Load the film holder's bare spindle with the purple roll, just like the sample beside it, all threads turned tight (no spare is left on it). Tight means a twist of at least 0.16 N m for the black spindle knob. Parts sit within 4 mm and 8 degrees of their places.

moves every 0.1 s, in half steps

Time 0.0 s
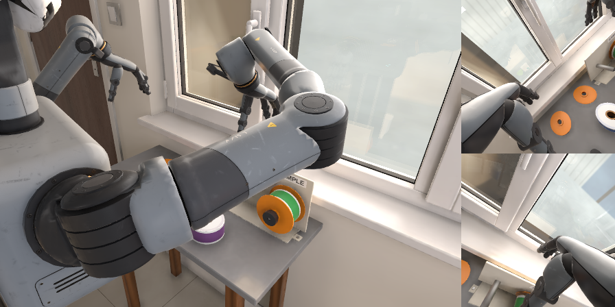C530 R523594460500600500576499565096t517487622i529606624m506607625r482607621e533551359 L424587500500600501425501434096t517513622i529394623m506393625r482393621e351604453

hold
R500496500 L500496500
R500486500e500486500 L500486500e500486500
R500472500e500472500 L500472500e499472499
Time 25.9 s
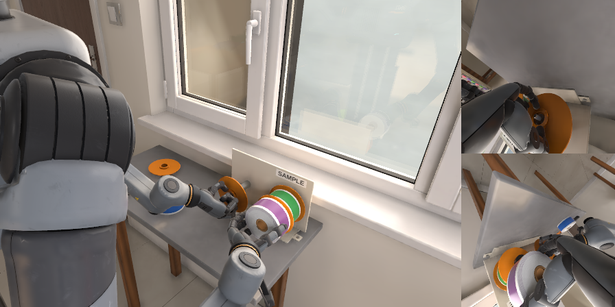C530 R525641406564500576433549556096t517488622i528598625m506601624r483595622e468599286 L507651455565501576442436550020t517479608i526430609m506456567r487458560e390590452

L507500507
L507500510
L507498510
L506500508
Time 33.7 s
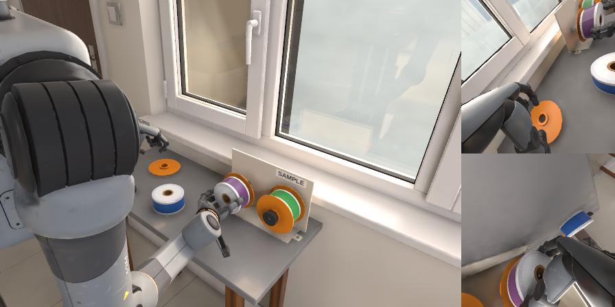C530 R504655450564499577434550556096t517489622i528599625m506603625r483597622e459607325 L433649517500600500406500465030t517486609i527422610m506456575r487460566e364536471

R507498510
R507498507
R507498507
R506498508
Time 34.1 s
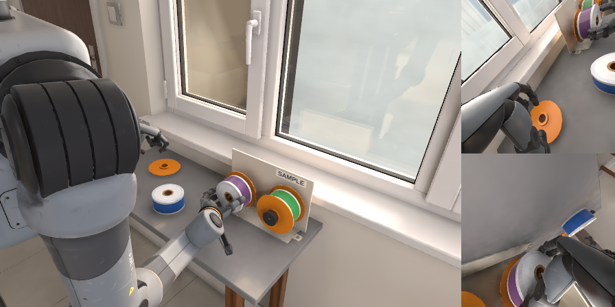C530 R506655452564499577434550556096t517489622i528599625m506603625r483597622e461607327 L433649517500600500406500465030t517486609i527422610m506456575r487460566e364536471

R506498508
R507498507
R507498507
R507498510
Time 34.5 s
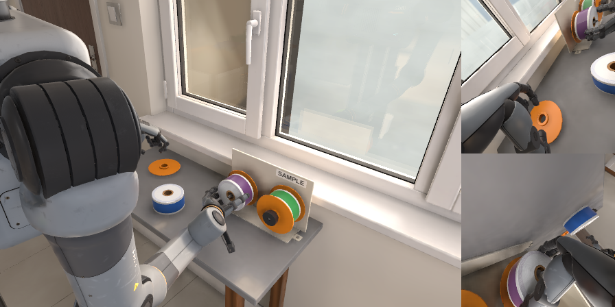C530 R507655453564499577434550556096t517489622i528599625m506603625r483597622e462607329 L433649517500600500406500465030t517486609i527422610m506456575r487460566e364536471

R507500510
R507500507
R507498507
R506498508
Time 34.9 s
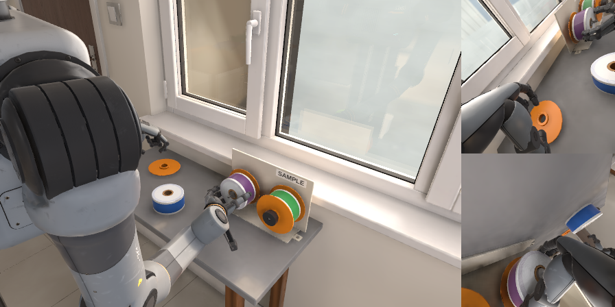C530 R509655455564499577434550556096t517489622i528599625m506603625r483597622e464607331 L433649517500600500406500465030t517486609i527422610m506456575r487460566e364536471

R506498508
R507498507
R506498508
R504498507
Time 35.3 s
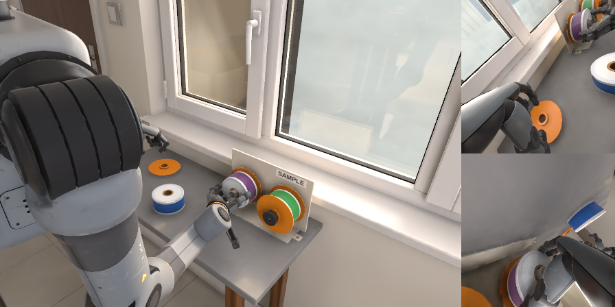C530 R510655457564499577434550556096t517489622i528599625m506603625r483597622e465607333 L433649517500600500406500465030t517486609i527422610m506456575r487460566e364536471

R504498504
R504498504
R504498504
hold
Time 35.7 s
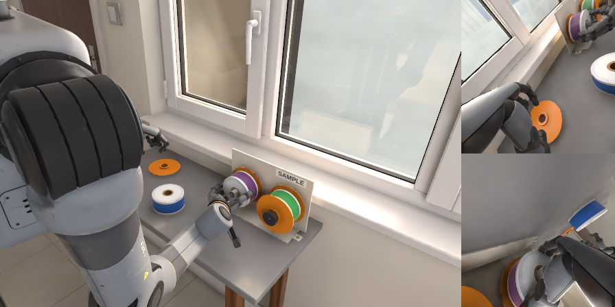C530 R511655458564499577434550556096t517489622i528599625m506603625r483597622e466607334 L433649517500600500406500465030t517486609i527422610m506456575r487460566e364536471

R501498501
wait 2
Rt500516503i499488502m500492500r500498500 L506508508
R500500500t500499500i500499500m500499500r500499500 L513520518
R499500499i500501500m500501500r500501500 L521534527
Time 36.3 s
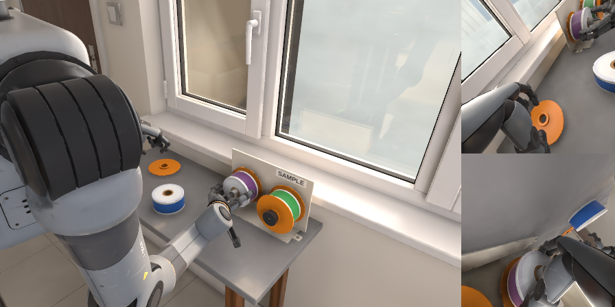C530 R511655458564499577434550556096t518488622i529600624m506603625r483597622e465607334 L434651519500600500406500465030t517486609i527422610m506456575r487460566e366538472

Rt500499500i500501500m500502500r500502500 L527546532
R496500493t499500500i500502500m500502500r500503500e507502487 L527552532
R489500486t500499500i500502500m500503500r500503500 L521550527
R479502473t500495497i501508497m500508496r499510498 L510536515
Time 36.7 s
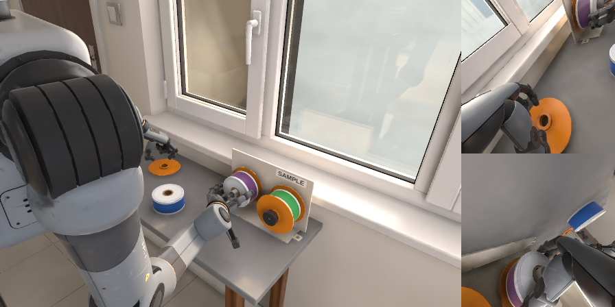C530 R510655457564499577434550556096t517485621i529603624m506606625r483600622e466607332 L439662525500600499406500466030t517486609i527422610m506456575r487460566e378548475

R471500461t500493496i501510496m500510495r499513496 L503522506
R467496451t500495497i501507496m500506496
R468494444m500502499 L500502500
R485488438r500502499
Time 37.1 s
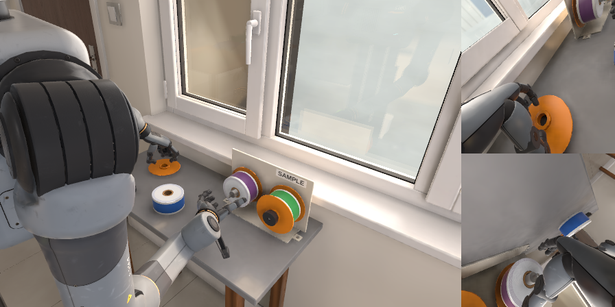C530 R503654447564500577434550556096t517479618i530612620m506614620r481612618e460608321 L440665526500600499406500465030t517486609i527422610m506456575r487460566e380551475

R508480435
R535470433500500500500t500501500
R556462432 L500498500
R573456434
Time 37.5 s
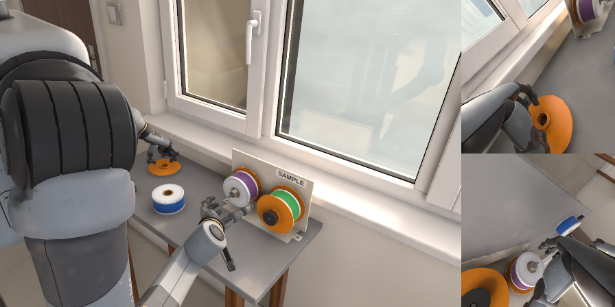C530 R509648432564500577434550556096t517480618i530612620m506614620r481613617e469606304 L440665526500600500406500465030t517486609i527422610m506456575r487460566e380551475

R581452437
R586450436
R584452437
R577456444
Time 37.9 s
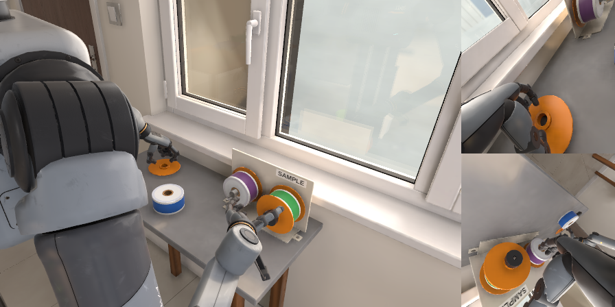C530 R527637417564500577433550556096t517480618i530612619m506614620r481613617e486598289 L440665526500600500406500465030t517486609i527422610m506456575r487460566e380551475

R565462451e546460459
R546472464
R528484477
R514492489
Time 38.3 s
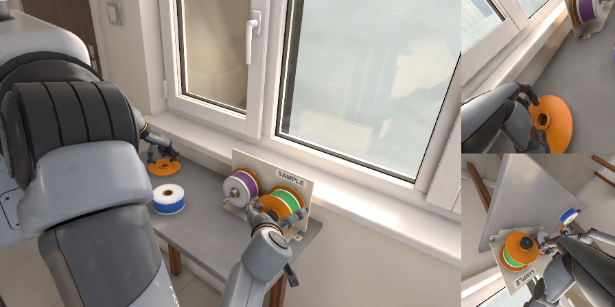C530 R537631409564500577433550556096t517480618i530612619m506614620r481613617e493591282 L440665526500600500406500465030t517486609i527422610m506456575r487460566e380551475

hold
hold
hold
L501502501
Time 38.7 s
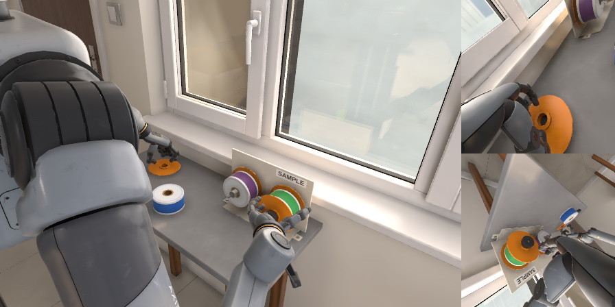C530 R538630409564499577434550556096t517480618i530612619m506614620r481613617e493591281 L440665526500600500406500465030t517486609i527422610m506456575r487460566e380551475

L503506503
L503508506
L503508506
L501508504
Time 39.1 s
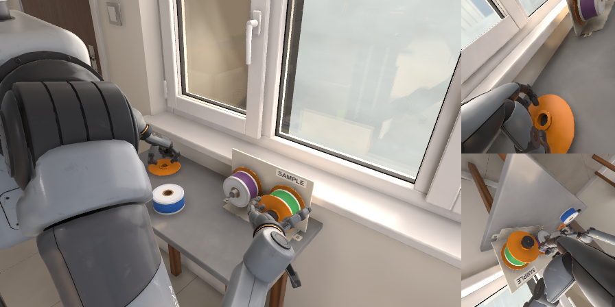C530 R538630409564499577434550556096t517480618i530612619m506614620r481613617e493591281 L441667527500600500406500465030t517486609i527422610m506456575r487460566e382552475

L501510501
L500510500
L500508500
L500508500
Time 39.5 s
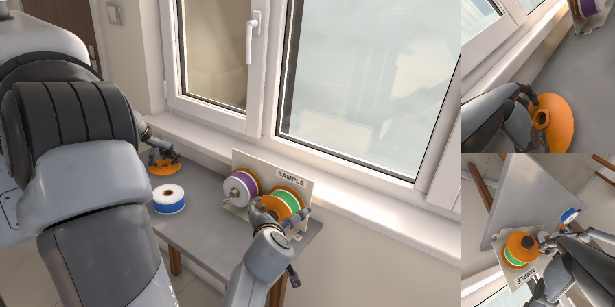C530 R538630409564499577434550556096t517480618i530612620m506614620r481613617e493591281 L441669528500600500406500465030t517486609i527422610m506456575r487460566e383554475

L500510500
L500510500
L500508500
L500500500
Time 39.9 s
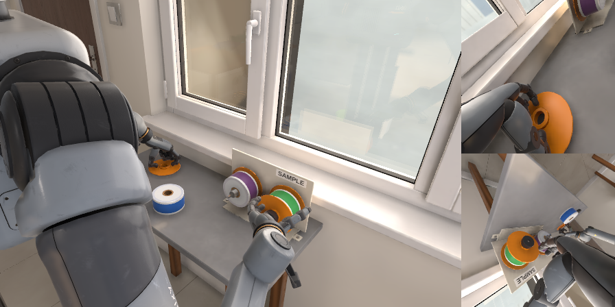C530 R538630409564499577434550556096t517480618i530612619m506614620r481613617e493591281 L441670528500600500406500465030t517486609i527422609m506456575r487460566e384556475

hold
L500500500
hold
hold
hold
